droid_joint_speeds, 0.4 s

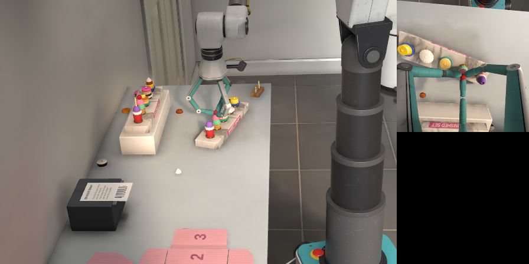R joints 38 61 -85 128 44 -75 24, 344 -230 46, 0 0 -100, 66 75 0, 9, tips 0 -10 166, 9 5 167, -10 6 166. Torso joints 491. Base. Camera 589 1445 964, -10 -87 -49, -99 15 -8

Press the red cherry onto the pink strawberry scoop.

[0.01, 0.02, 0.01, 0.03, 0.02, -0.02, 0.00, 0.91, 0.000, -0.015, 0.003, 0.011, 0.005, 0.003, -0.014, 0.006, 0.003, 0.000, 0.000, 0.000, 0.000]
